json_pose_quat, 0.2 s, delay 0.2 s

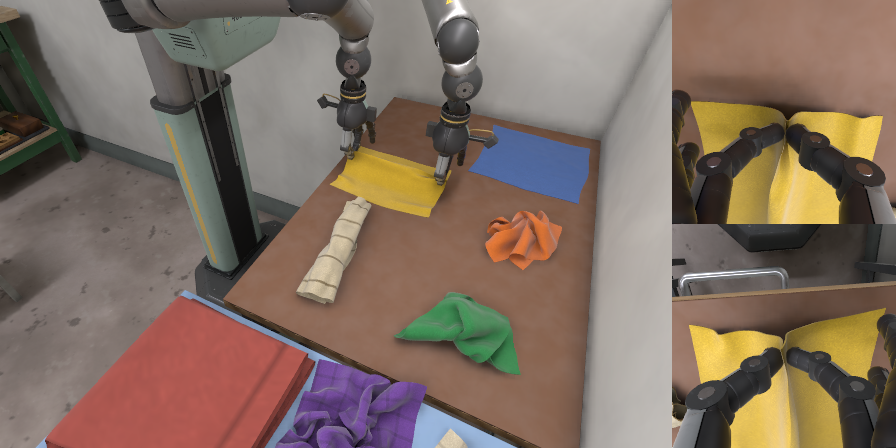R 365 29 849, 0 0 -100, -1 100 0, 0, tips 0 -9 145, 23 78 145, 0 9 147, -23 77 145. L 600 28 848, 0 2 -100, 0 -100 -2, 0, tips 0 11 145, 23 -78 145, 0 -7 147, -23 -78 145. Base. Camera 725 -750 1429, -34 63 -70, 89 45 -2
{"right": {"position": [0.365, 0.029, 0.849], "rotation": [0.002, -0.003, 1.000, 0.000], "gripper": 0.000, "thumb": [0.000, -0.009, 0.145], "index": [0.023, 0.078, 0.145], "middle": [0.000, 0.009, 0.147], "ring": [-0.023, 0.077, 0.145]}, "left": {"position": [0.600, 0.028, 0.848], "rotation": [0.009, -1.000, -0.001, -0.002], "gripper": 0.000, "thumb": [0.000, 0.011, 0.145], "index": [0.023, -0.078, 0.145], "middle": [0.000, -0.007, 0.147], "ring": [-0.023, -0.078, 0.145]}, "base": [0.000, 0.000, 0.000]}

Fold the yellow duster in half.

{"right": {"position": [0.365, 0.037, 0.886], "rotation": [0.002, -0.002, 1.000, 0.022], "gripper": 0.001, "thumb": [0.000, 0.004, 0.139], "middle": [0.000, -0.012, 0.137]}, "left": {"position": [0.600, 0.034, 0.886], "rotation": [0.029, -1.000, -0.001, -0.001], "thumb": [0.000, -0.003, 0.139], "middle": [0.000, 0.014, 0.136], "ring": [-0.023, -0.079, 0.145]}, "base": [0.000, 0.000, 0.001]}
